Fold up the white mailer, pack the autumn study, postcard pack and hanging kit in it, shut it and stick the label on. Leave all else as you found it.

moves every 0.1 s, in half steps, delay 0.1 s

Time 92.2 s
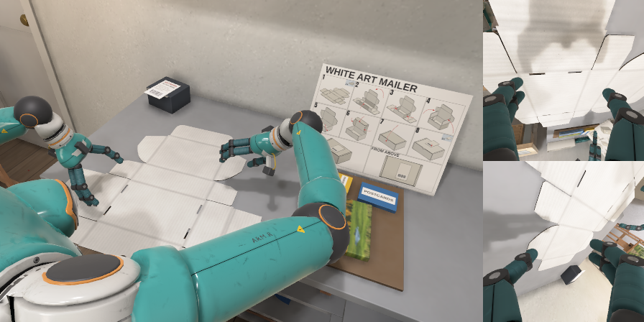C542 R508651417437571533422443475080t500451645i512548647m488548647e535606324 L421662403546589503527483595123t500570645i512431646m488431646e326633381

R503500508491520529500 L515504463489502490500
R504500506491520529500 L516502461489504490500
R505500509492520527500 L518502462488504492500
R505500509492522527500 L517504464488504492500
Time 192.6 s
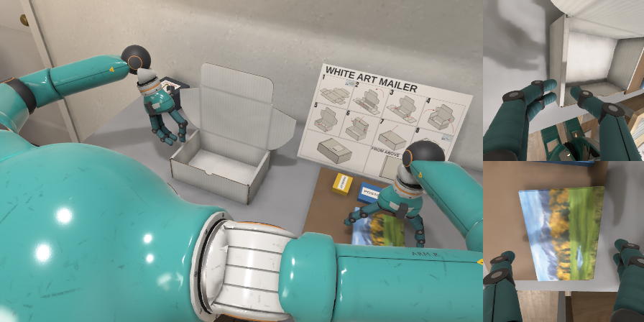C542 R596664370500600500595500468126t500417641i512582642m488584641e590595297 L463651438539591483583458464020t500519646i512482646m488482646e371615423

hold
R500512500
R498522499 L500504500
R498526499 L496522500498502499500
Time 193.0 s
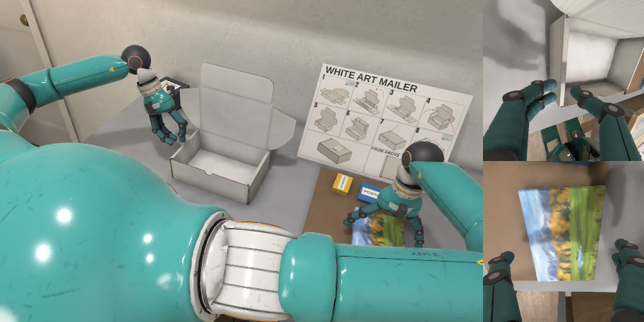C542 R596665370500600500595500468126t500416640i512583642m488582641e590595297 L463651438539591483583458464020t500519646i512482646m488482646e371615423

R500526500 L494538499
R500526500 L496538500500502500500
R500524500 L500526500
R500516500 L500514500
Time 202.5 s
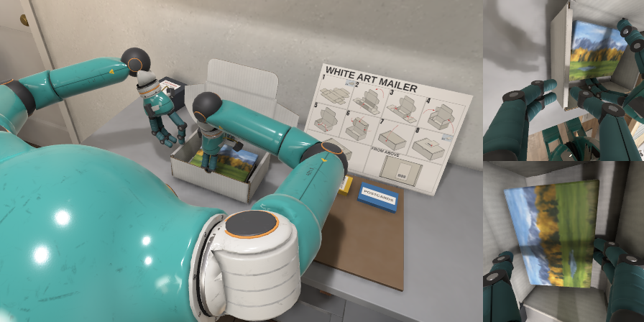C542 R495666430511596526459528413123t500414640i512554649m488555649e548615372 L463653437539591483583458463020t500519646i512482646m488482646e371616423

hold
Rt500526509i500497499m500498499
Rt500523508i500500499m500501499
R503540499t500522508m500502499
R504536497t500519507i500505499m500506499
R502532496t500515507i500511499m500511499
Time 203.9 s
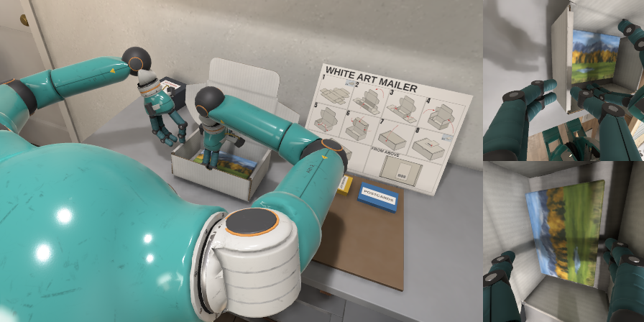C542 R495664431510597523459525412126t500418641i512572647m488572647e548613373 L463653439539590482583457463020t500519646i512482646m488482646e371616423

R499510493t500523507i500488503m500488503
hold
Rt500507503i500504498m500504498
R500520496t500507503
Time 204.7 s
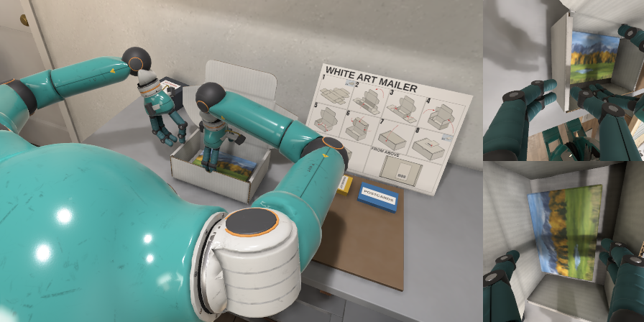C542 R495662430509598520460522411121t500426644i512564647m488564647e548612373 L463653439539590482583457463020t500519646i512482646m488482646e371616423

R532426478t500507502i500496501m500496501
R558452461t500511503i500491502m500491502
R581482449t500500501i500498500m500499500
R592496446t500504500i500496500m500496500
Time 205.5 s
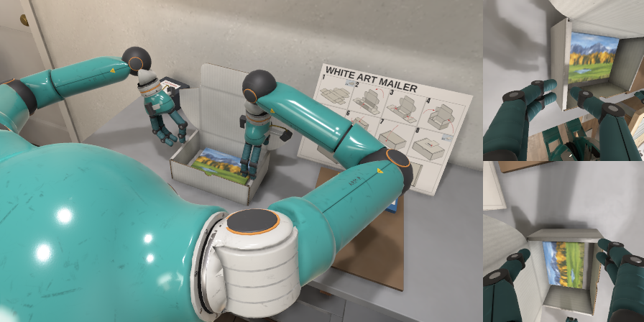C542 R526647412507598518460519410108t500437646i512562647m488562647e576604350 L463653439539590483583457463020t500519646i512482646m488482646e371616423

R601504478495500502500i500496500
R604506489492500503500t500503500m500499500
R606508499492500503500t500506501i500496501m500496501
R607510501492502503500t500499500i500498500m500498500
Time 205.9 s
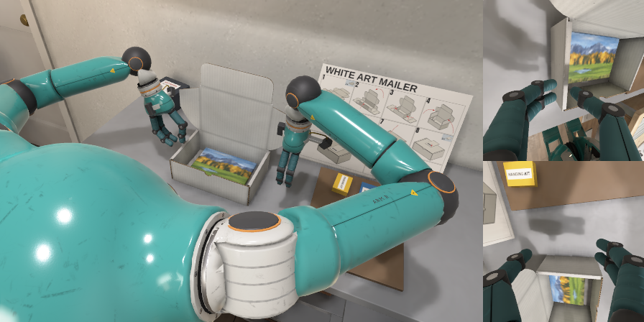C542 R545647408506599514459515410098t500442645i512558647m488557647e582602339 L463653439539590483583457463020t500519646i512482646m488482646e371616423

R606510501493502501500t500504501i500494500m500494500
R606508501493500501500t500498500i500501500m500501500
R606508501493500501500
R606508501495502502500m500503500
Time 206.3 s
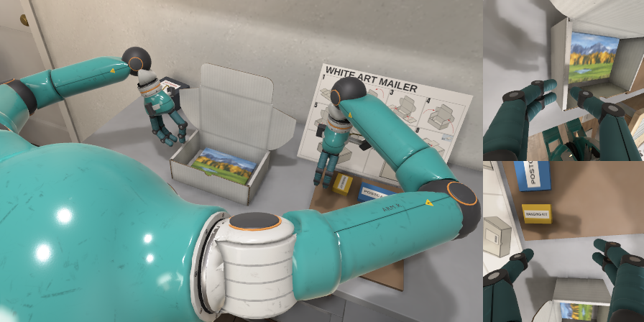C542 R569649409504600508459509409092t500445646i512553647m488553647e585600332 L463653439539590483583457463020t500519646i512482646m488482646e371616423

R608510500495502502500
R606508501493500501500
R605510502493500501500
R598520502493502501500
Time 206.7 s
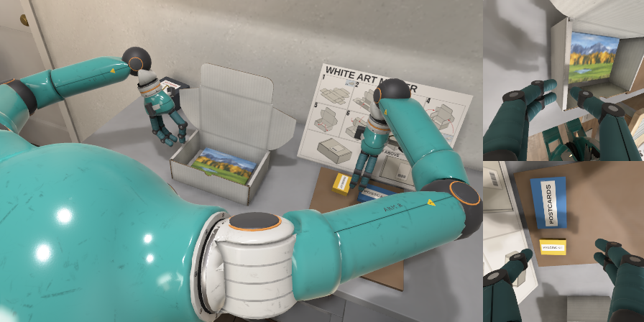C542 R592650409501600504458504409096t500443646i512556647m488556647e585599333 L463653438539591483583457463020t500519646i512482646m488482646e371616423

R583536501493502501500
R550558501
R517570501
R503548499
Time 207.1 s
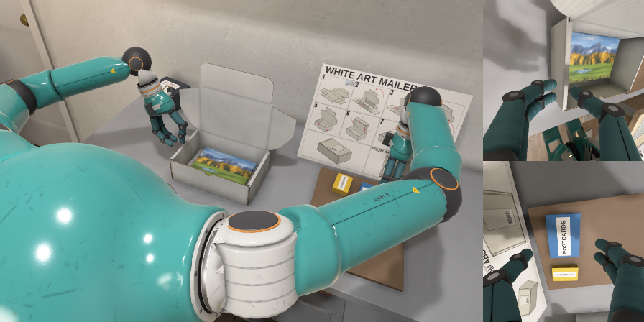C542 R610660409499600499457499410097t500443646i512556647m488556647e581603341 L463653439539591482583458463020t500519646i512482646m488482646e371616423

R500516500
hold
hold
hold
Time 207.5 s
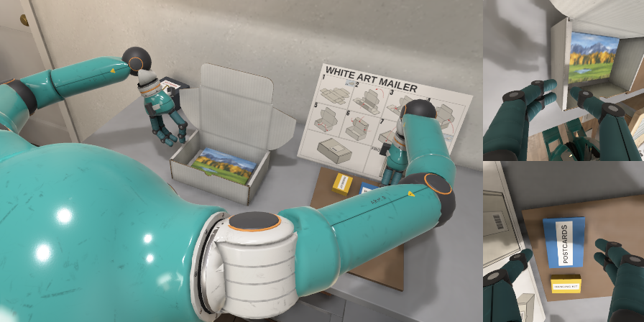C542 R610664409500600499457499410097t500443646i512556647m488556647e581604340 L463653438539590482583457463020t500519646i512482646m488482646e371616423

hold
R496510500
R492520498
R492528498
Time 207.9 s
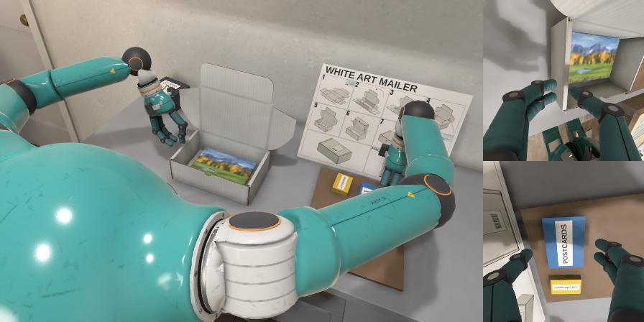C542 R609666409500600499457499410097t500443646i512556647m488556647e581605340 L463653439539590482583457463020t500519646i512482646m488482646e371616423

R498530499
R500532500
R500530500
R500518500
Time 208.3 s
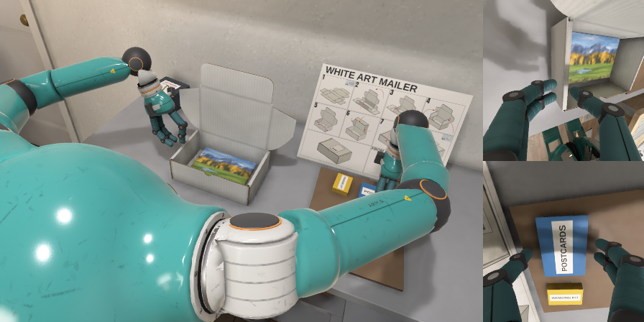C542 R609672409500600499457499410097t500443646i512556647m488556647e581607340 L463653439539591482583457463020t500519646i512482646m488482646e371616423

hold
R500504500
Rt500506500i500497500m500496500
Rt500514500i500489500m500488500
Rt500513500
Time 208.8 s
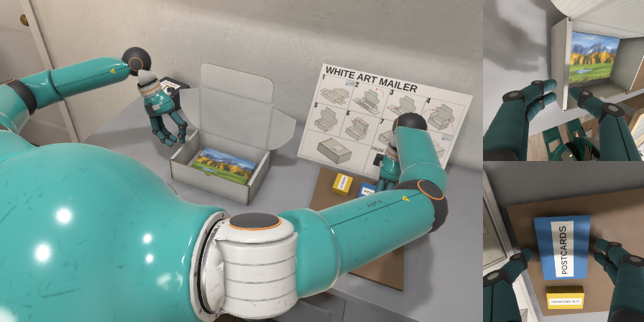C542 R609673409500600499457499410091t500446646i512554647m488554647e580608341 L463653438539590482583457463020t500519646i512482646m488482646e371616423

Ri500489500m500488500
Ri500489500m500495500
Rt500504500i500495500m500495500
Rt500505500i500495500m500495500
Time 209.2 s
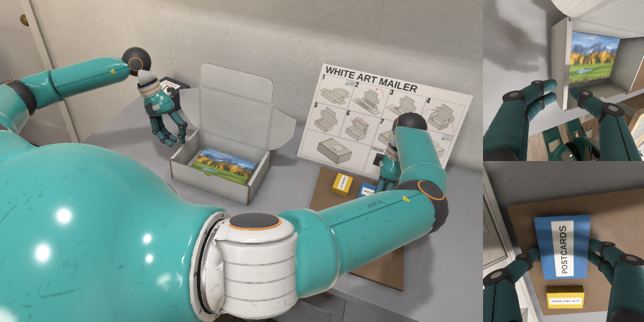C542 R609673409500600500457499410073t500454646i512544647m488545646e580608340 L463653438539590482583457463020t500519646i512482646m488482646e371616423

Rt500495500i500495500m500495500
Rt500498500i500499500m500499500
Rt500503500i500496500m500496500
Rt500512499i500492499m500491499
Rt500515498i500489499m500488499
Ri500489499
Rt500514498i500488499m500488499
Rt500514499i500487499m500487499
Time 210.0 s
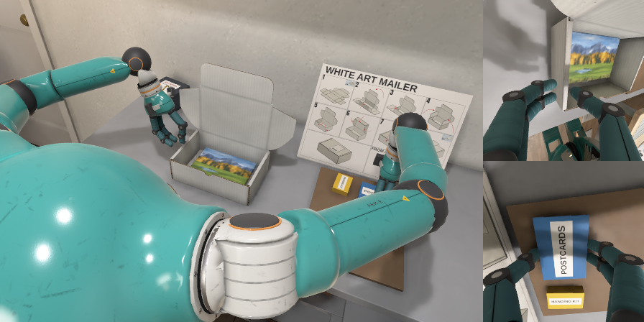C542 R609673409500600499457499410069t500456645i512542646m488542646e580608341 L463653438539590482583457463020t500519646i512482646m488482646e371616423

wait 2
R500460500
R496416498
R478400496
R451418491
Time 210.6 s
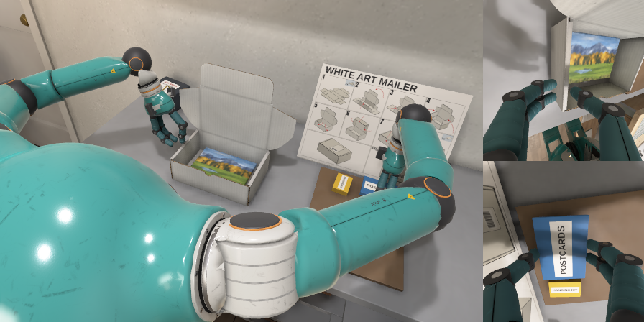C542 R608662408500600500457500410069t500455645i512541646m488541646e583602338 L463653439539590482583457463020t500519646i512482646m488482646e371616423

R425442485500498500500
R408468479
R398480477499498502500
R397482479
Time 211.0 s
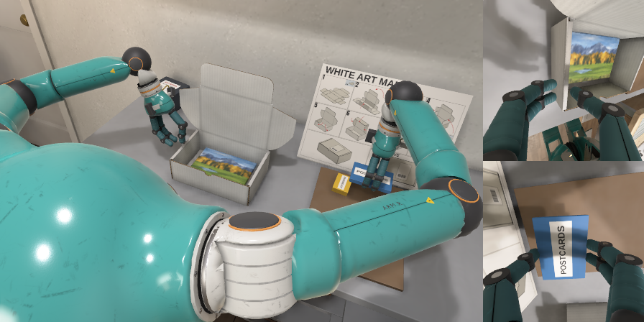C542 R593651405501600500458500409068t500455645i512541646m488541646e586599332 L463653439539590482583457463020t500519646i512482646m488482646e371616423

R398484483501498503500
R397486489501498503500
R396488500
R396490511
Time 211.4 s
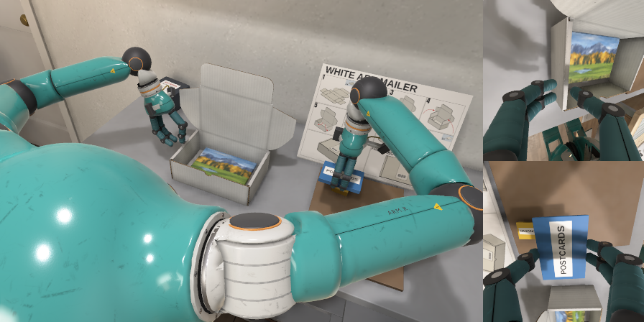C542 R571647401501600500459501409068t500455645i512541646m488541646e586598329 L463653438539590482583457463020t500519646i512482646m488482646e371616423

R396494520499498502500
R397496527
R398496530
R399496532e462496568
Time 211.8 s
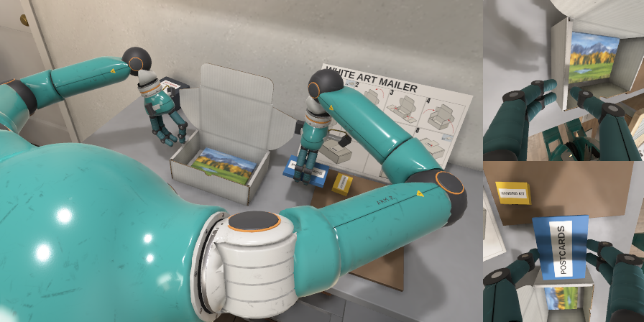C542 R548646405500600500460500408068t500455645i512541646m488541646e582600340 L463653439539591482583458463020t500519646i512482646m488482646e371616423

R401498538e456484570
R404500541e449492571
R406504545
R409504553
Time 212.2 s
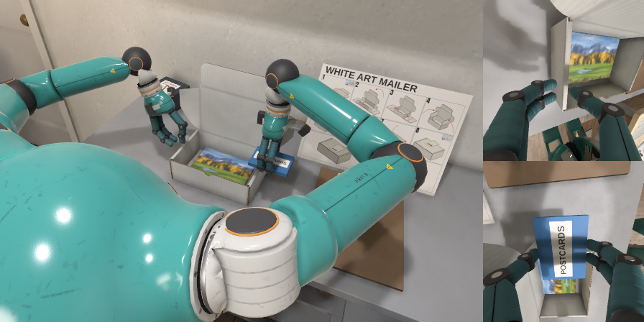C542 R526645413500600499460499408068t500455645i512541646m488541646e572599356 L463653438539591482583457463020t500519646i512482646m488482646e371615423

R413506554
R410508555
R410508555
R413508554
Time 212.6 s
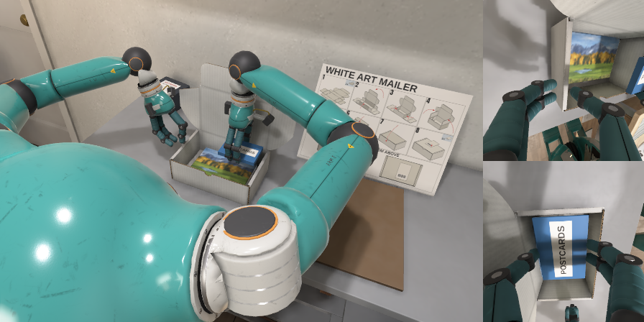C542 R506647424500600499460499408068t500455645i512541646m488541646e556600371 L463653439539591482583458463020t500519646i512482646m488482646e372616423

R423522548
R438538538
R467554520
R489566506
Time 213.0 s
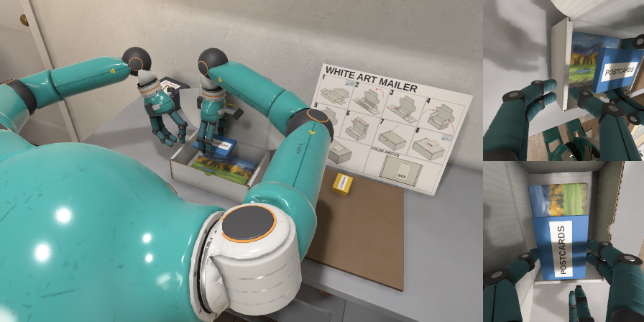C542 R489652434500600498460498408068t500455645i512541646m488541646e538601380 L463653439539591482583458463020t500519646i512482646m488482646e371616423

R498570499
R501562498502500501500
R500546500
R500530500t500511499i500492499m500492499
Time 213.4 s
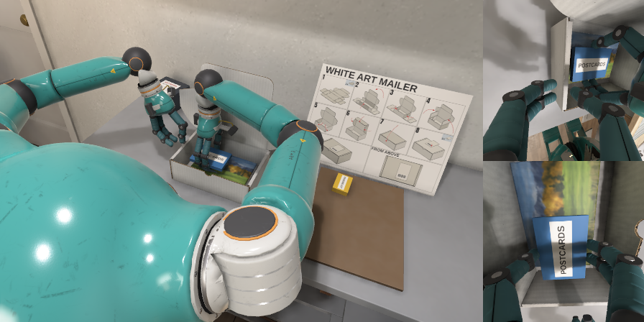C542 R487666435500600499460499408068t500455645i512541646m488541646e536608379 L463653439539591482583457463020t500519646i512482646m488482646e372616423

R500514500t500504500i500497500m500497500
R500504500t500499500i500501500m500501500
Rt500498500i500502500m500502500
Rt500497500i500504500m500503500
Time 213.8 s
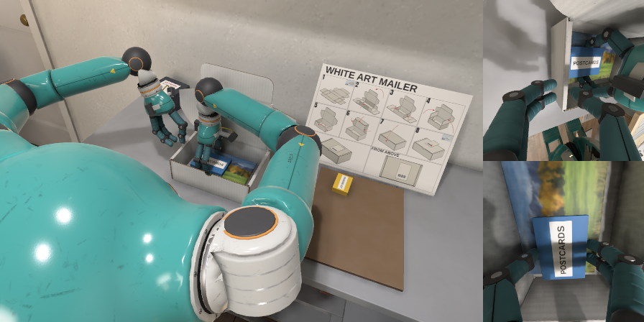C542 R487670435499600499460499408070t500454645i512541646m488541646e536610379 L463653439539591482583457463020t500519646i512482646m488482646e371615423

Rt500496500i500505500m500505500
Ri500507500m500507500
Rt500498500i500507500m500507500
Rt500501500i500506500
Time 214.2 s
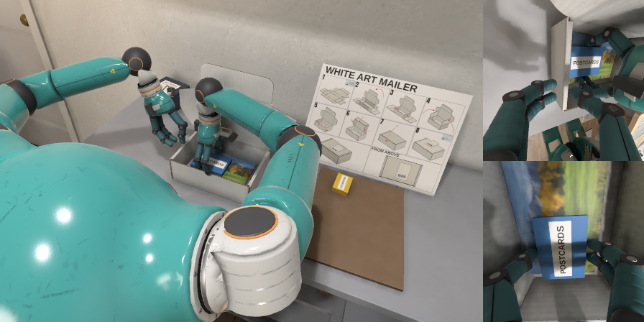C542 R487670435499600499460499408078t500450645i512545646m488545646e536610379 L463653439539591482583457463020t500519646i512482646m488482646e371616423

Rm500504500
Rm500502501
Ri500502501
Ri500501501
Ri500498500m500500501
Ri500497500
R500496500i500497500m500499500
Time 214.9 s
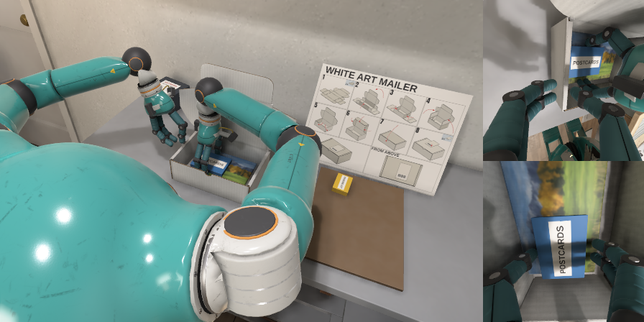C542 R487670435499600499460499408082t500451645i512550647m488550647e536610379 L463653438539590482583457463020t500519646i512482646m488482646e371616423

R501472498
R501440498i500499500
R504414491m500499500
R514408480
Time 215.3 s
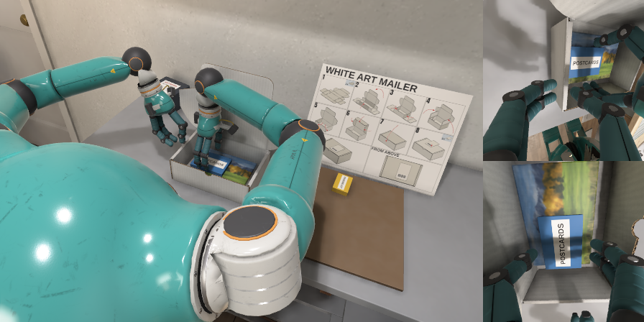C542 R488661435499600500460499408081t500451645i512548647m488549647e537607379 L463653439539590482583457463020t500519646i512482646m488482646e371616423

R546430466
R575462453
R592484446
R593492446
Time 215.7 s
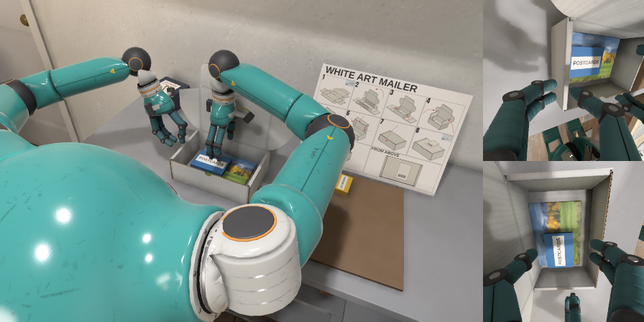C542 R502648425500600500460500408081t500451645i512548647m488548647e554600372 L463653439539590482583457463020t500519646i512482646m488482646e371616423

R594496445
R594496445
R594496449498494499500
R595498456497488501500t500503500i500496500m500497500
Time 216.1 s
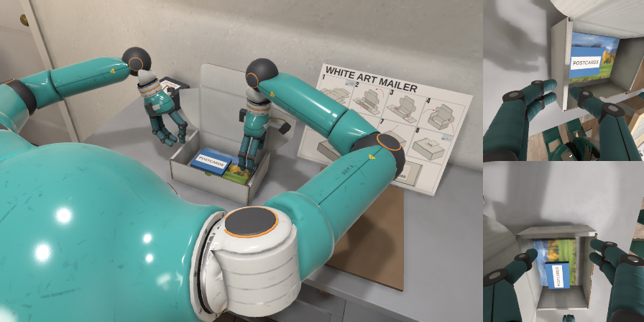C542 R523647413500600500462500408081t500451645i512548647m488548647e571599357 L463653439539590482583457463020t500519646i512482646m488482646e371616423

R588500473497478501500t500504500i500495500m500496500
R577502487498468499500t500504500
R564504501498464499500t500503500i500496500m500496500
R553504509500462500500t500502500m500496500
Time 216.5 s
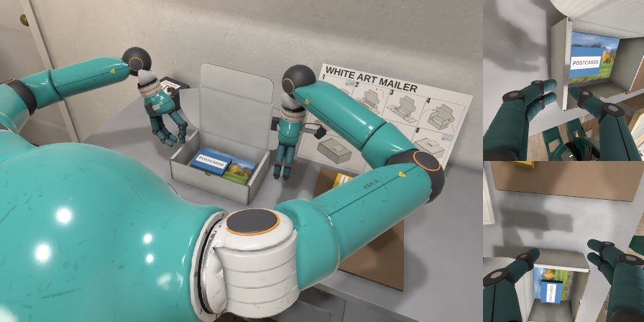C542 R539647409499600500479499402073t500454645i512544647m488545647e578598348 L463653438539590482583457463020t500519646i512482646m488482646e371616423

R550504512500462500500t500502500
R548504511501462498500i500498500m500499500
R547506509501462498500t500507500i500495500m500496500
R546506510500462500500t500503500i500498500m500498500
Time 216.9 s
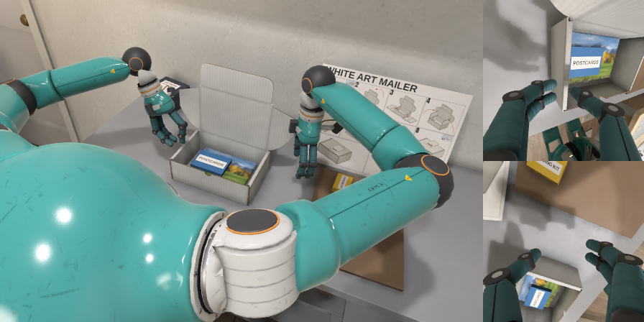C542 R550648412500600500508500400069t500456645i512542647m488542647e580598345 L463653439539590482583457463020t500519646i512482646m488482646e371616423

R548504511500462500500t500501500i500501500m500500499
R546504510500464500500t500498500i500502500
R546504510500464500500t500498500m500501500
R548504511501462498500
